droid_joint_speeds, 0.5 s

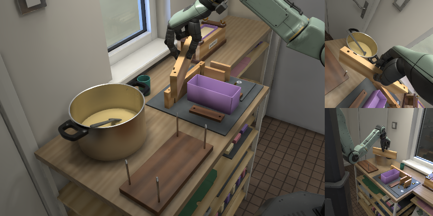R joints 40 10 114 7 -88 -10, 511 -309 282, 0 -1 -100, 88 -48 0, 14, tips 20 40 148, 31 73 150, 9 73 149, -14 52 67. Torso joints 802. Base. Camera 757 498 703, -17 -78 -60, -97 24 -4

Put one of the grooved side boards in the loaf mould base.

[-0.66, -0.19, 0.06, -0.58, 0.10, 0.84, 1.00, 0.000, 0.000, 0.000, 0.000, 0.000, 0.000, 0.000, 0.000, 0.000, 0.000, 0.000, 0.000, 0.000, 0.000, 0.000, 0.000]
